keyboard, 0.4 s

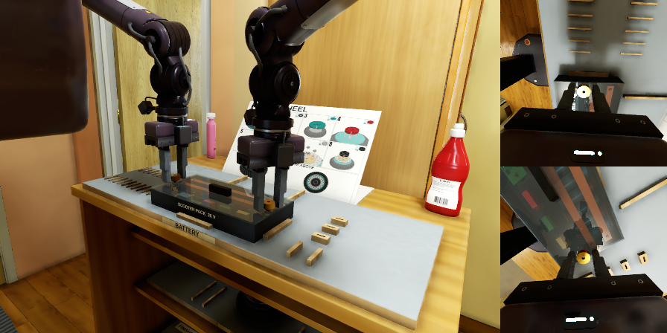R 40 210 528, 0 100 0, 87 0 49, 31. L -164 209 675, 0 100 0, 63 0 78, 31. Base. Camera 280, 1 26 96, 100 -3 0

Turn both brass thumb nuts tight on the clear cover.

R> a1 r1 q48 L> q48
